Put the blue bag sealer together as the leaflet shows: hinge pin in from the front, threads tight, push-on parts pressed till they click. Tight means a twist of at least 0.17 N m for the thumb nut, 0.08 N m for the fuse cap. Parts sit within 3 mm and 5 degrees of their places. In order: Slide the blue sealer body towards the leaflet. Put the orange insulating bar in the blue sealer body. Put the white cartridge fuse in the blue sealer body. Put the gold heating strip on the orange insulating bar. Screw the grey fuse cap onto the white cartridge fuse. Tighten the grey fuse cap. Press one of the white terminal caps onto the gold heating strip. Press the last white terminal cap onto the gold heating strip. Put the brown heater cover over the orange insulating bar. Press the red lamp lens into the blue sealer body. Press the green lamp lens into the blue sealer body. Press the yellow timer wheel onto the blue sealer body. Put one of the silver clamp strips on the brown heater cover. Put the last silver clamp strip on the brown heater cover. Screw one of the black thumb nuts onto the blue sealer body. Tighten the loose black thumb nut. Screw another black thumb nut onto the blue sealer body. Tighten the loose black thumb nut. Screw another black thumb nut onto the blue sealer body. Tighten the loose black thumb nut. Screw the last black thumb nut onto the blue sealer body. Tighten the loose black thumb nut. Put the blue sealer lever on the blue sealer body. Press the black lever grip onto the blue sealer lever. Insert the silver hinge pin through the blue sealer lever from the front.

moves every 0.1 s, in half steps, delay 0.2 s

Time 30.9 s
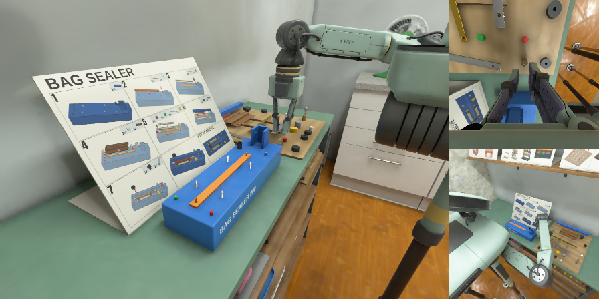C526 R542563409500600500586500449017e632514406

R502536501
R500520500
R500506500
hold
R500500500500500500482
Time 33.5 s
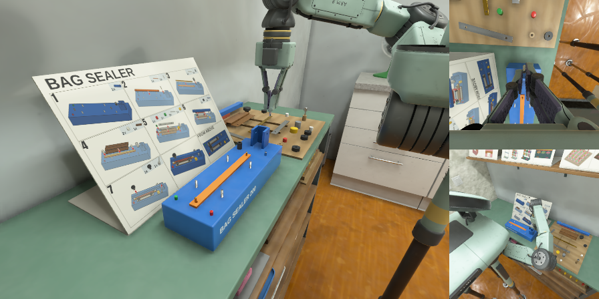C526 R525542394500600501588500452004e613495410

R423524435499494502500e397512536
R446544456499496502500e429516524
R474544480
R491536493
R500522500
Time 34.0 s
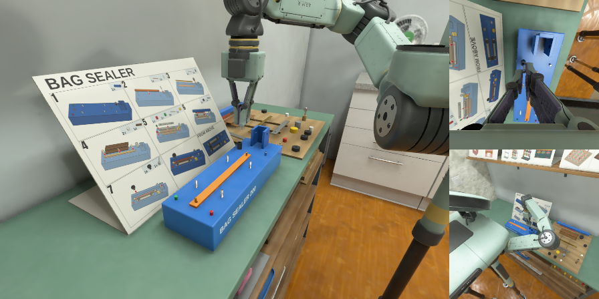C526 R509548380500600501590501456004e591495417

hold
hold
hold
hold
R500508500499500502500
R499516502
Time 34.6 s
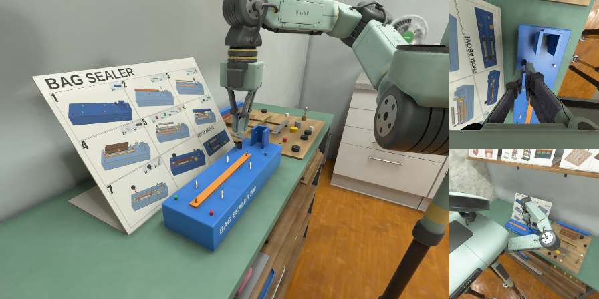C526 R509551380499600500590501456004e591496417

R499518502
R500514500
R500508500
R500504500
hold
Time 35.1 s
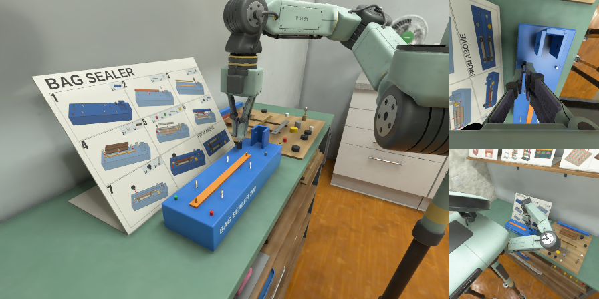C526 R508554380498600500590502456004e592498418

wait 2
R500506500
R500512500
R500516500
R500516500
R500510500
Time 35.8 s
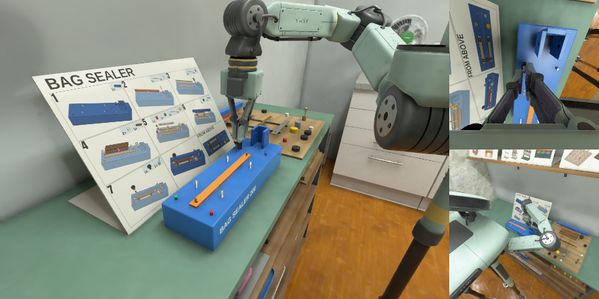C526 R508556380498600500590502456004e592499418

R500504500498498499510
R500500500498498499508
R500500500500500500500
hold
R500496500
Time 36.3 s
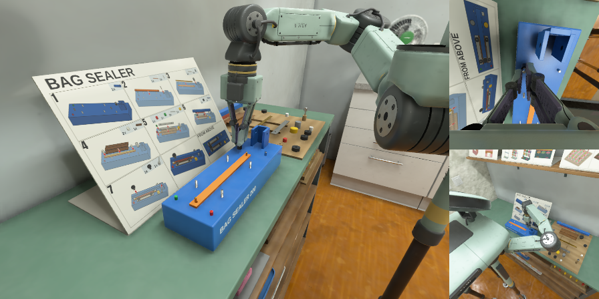C526 R508558380498600499590501457013e592500418

R500484500
R501468502500496500500
R506452516500478500500
R511446534500456500510e515520504
R514462547500436500500
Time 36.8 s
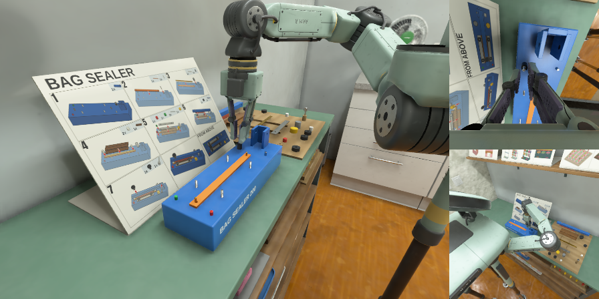C526 R509553380498600500591502459014e593498418

R516484556500424500500
R516498563500416500500e528528504
R516502561500416500500e533502493
R516500561500416500500e529496492
R516500561500416500500e530492490
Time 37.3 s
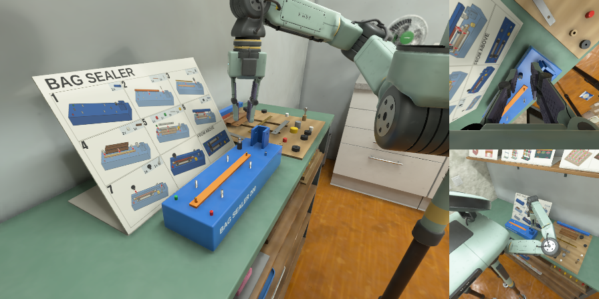C526 R512547394498600498598502521024e599506419

R516500561502416501500e522502494
R517500559502418501500e519498493
R516502561502416501500e519496493
R516504561502418501500e517492492
R518506561502416501500e514496494
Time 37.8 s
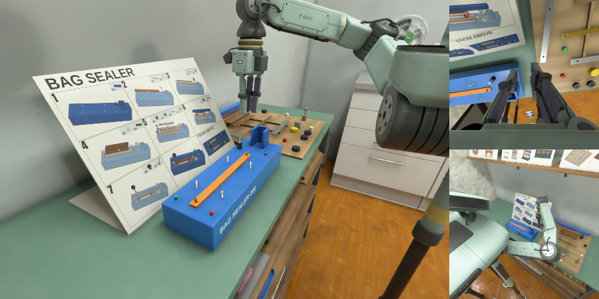C526 R517547410500600497557502582024e605505417

R517508557502416501500e514496494
R517510559502416501500e511508499
R519510559502416501500e509500496
R519512559502416501500e509506498
R519516559504416501500e510516501
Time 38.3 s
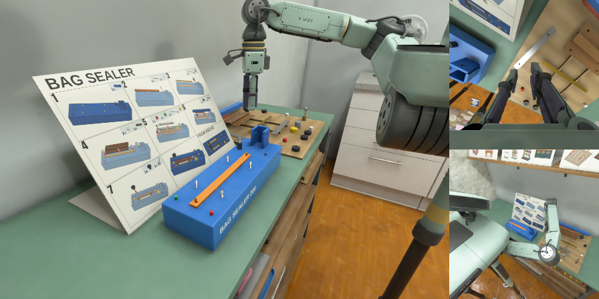C526 R521549426501600498485502599024e609506416

R517526559501416502500e511510499
R516536554501420502500e508514500
R513552543502438501500
R509566527502460501500
R503560513502480501500
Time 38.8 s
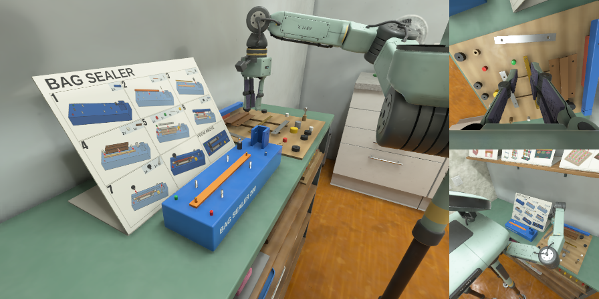C526 R526555441500600500422500563024e611510416

R501544504
R500522500
hold
hold
hold
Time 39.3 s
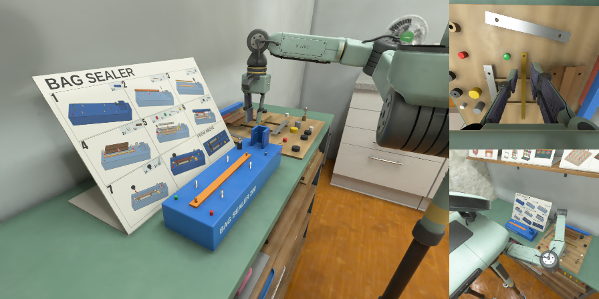C526 R526567443500600500415500552024e612516417

hold
R499516498498500499500
R499530498
R499538498
R501534498
R501522498
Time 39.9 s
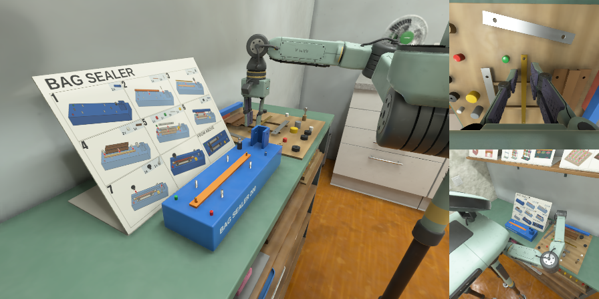C526 R526572443500600500415500553024e612518417

hold
hold
R500500500500500500476
hold
hold
hold
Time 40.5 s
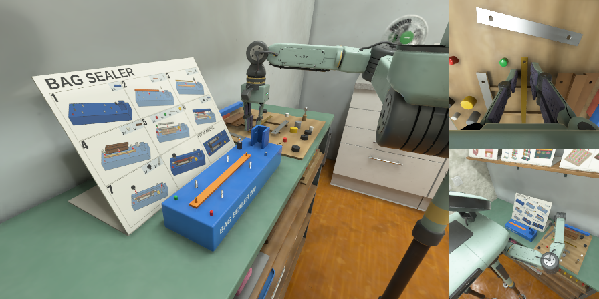C526 R526575443500600500415500553019e613520418

hold
hold
hold
hold
hold
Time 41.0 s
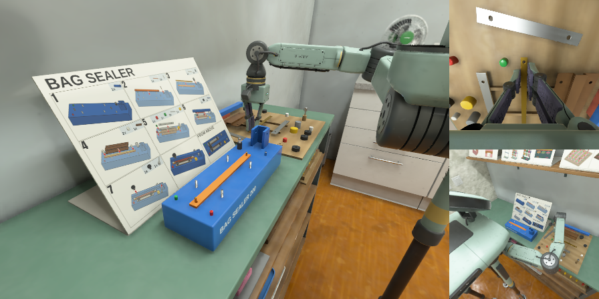C526 R526575443500600500415500553011e613520418

hold
R500484500
R500466500
R499436502
R498416499
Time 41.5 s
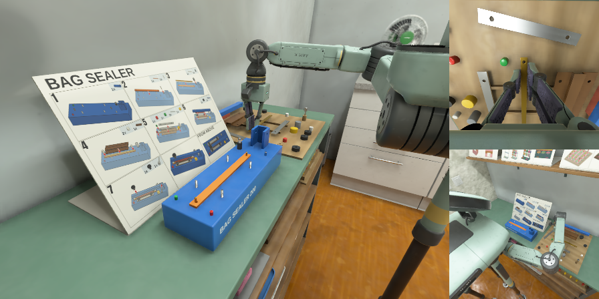C526 R526571443500600500415500553011e612518417

R496402486
R489406466
R477426433
R467456402
R460476381
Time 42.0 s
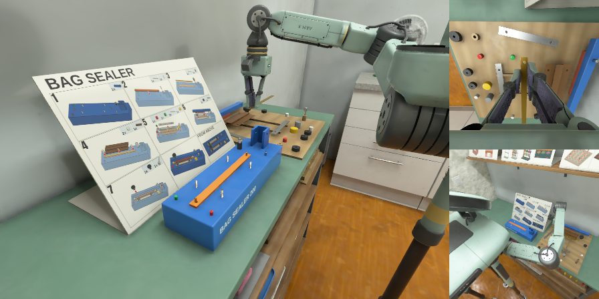C526 R524549436500600500415500553011e610506416

R458486374
R457494372
R458498374
R458500374
R458500376
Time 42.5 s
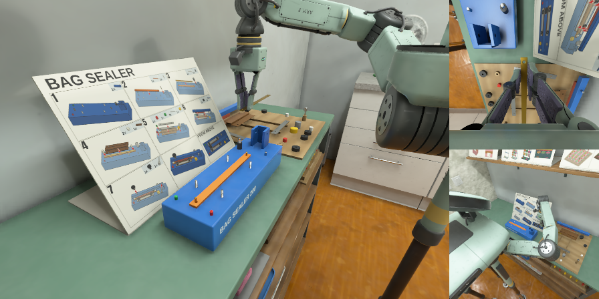C526 R513545403500600501415500552011e601499416

R457502372e418492512
R458502374e408494510
R456502374e393504510
R456500374e384498499
R456500374e373508494
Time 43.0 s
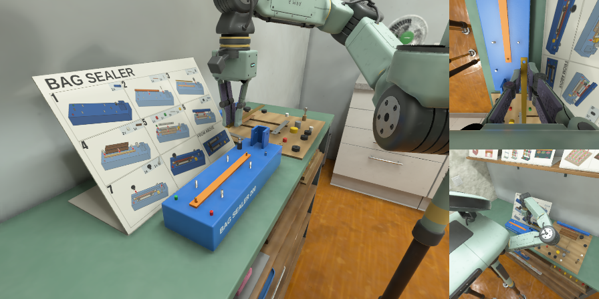C526 R503545371500600500415500553011e579494417

R458500374e372502481
R458504376e367510471
R460512383e376508461
R471536417e415512470
R483556450e449516484
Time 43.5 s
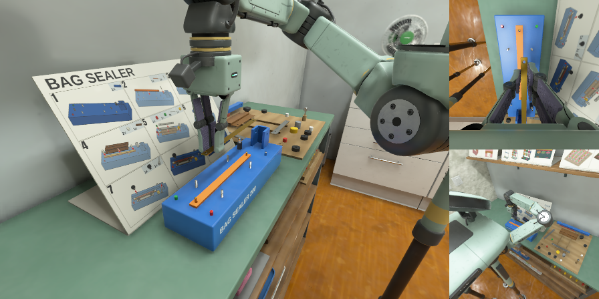C526 R492546339501600500415500552011e545495411

R493554481
R497542495
R500522500499498502500
R500508500
hold
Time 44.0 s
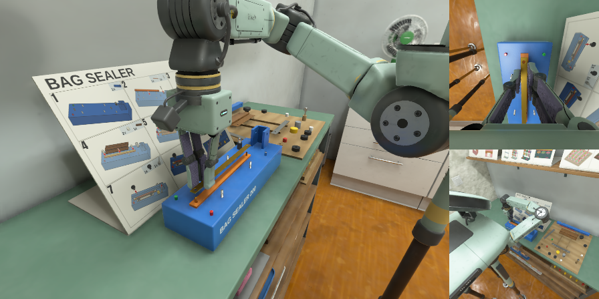C526 R490557332500600500415500552011e538499409

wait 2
R499508502500502500500
R499516504
R499518504
R499514502
R500508500
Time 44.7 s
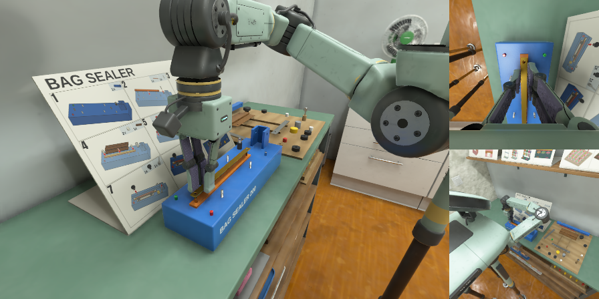C526 R490559332500600500415500553011e538500409

R500504500
hold
hold
R500504500
R500506500
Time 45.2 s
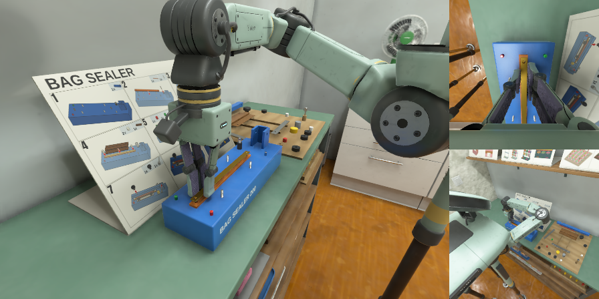C526 R490561332500600500415500553011e538500409

R500506500
R500502500500500500510
R500500500500500500509
hold
hold
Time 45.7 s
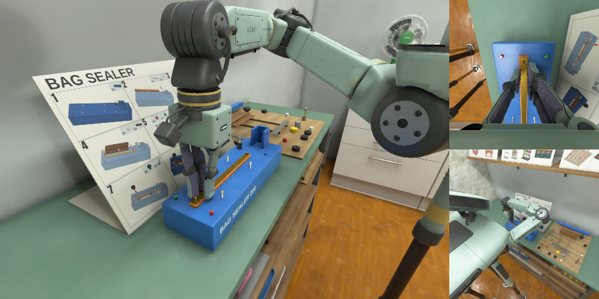C526 R490562332500600500415500553019e538501409

R500498500
R500486500
R501468502
R509442513
R519428528500500500513
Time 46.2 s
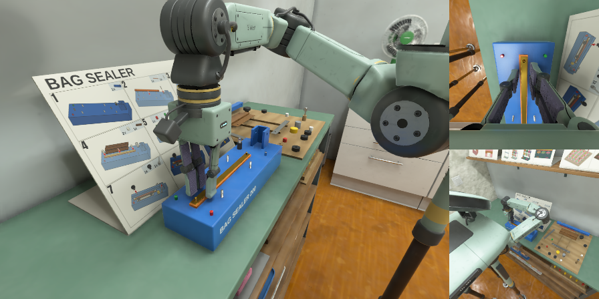C526 R490559333500600500415500553020e538499409

R540442559500498500500
R557466586
R569488604501498498500
R570498607501496498500
R572502607e640530526
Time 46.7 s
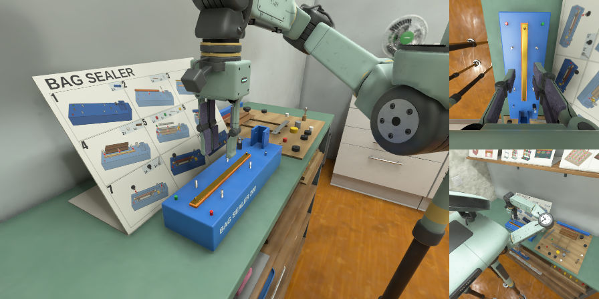C526 R501546350499600499414499552033e559500417

R572502607501496498500e647514508
R575502610e656502491
R572502607e646498476
R570502607502498499500e636500467
R572502607502496499500e627494454
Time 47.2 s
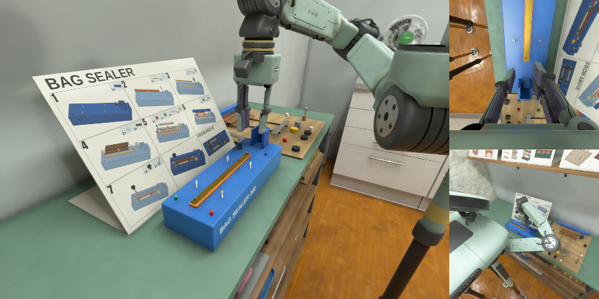C526 R519547378499600499413500549033e598505419

R573502610501496498500e618492448
R572504607501496498500e600494447
R572508607e581512456
R574514608502498499500e572502451
R571518609502496501500e560504456
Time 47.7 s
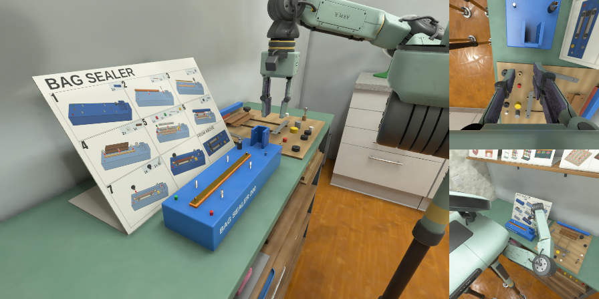C526 R538548406500600499411500547033e626506407

R570518607e545510467
R571520605502498499500e533498470
R572524605502498499500e525498476
R571522603502496499500e518512488
R569526602
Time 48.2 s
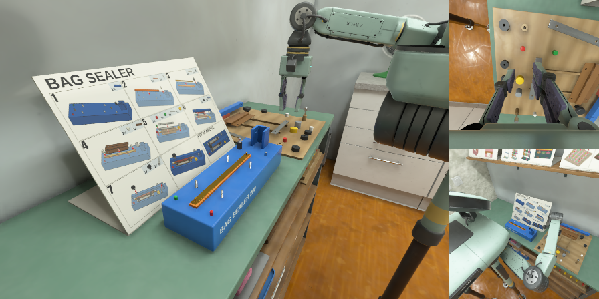C526 R557553434500600499410500544033e638507398

R556540584
R540552559502498499500
R519548530
R503538511
R498522501
